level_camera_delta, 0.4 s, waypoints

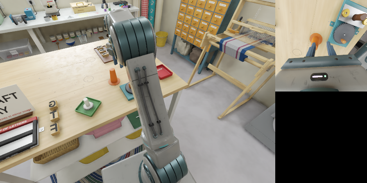R -114 431 627, 0 100 0, 78 0 -63, 38. Base. Head -23 47. Camera 568, 0 73 68, 100 0 0

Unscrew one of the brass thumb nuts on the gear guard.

R583508502500602500499 B500500500 E500499
